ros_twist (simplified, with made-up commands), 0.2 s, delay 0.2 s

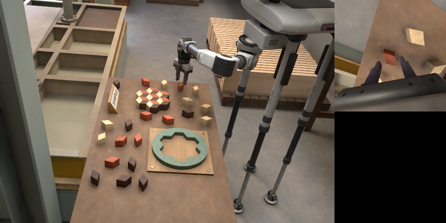R 548 -125 60, 1 1 -100, -37 93 0, 50. Base. Camera 1164 1357 1020, -28 -75 -59, -95 29 9

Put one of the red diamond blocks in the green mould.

twist: {linear: {x: 0.004, y: 0.001, z: -0.014}, angular: {x: 0.00, y: 0.00, z: 0.00}}
gripper: {position: 0.050}
cmd_vel: {linear: {x: 0.000, y: 0.000}, angular: {z: 0.00}}
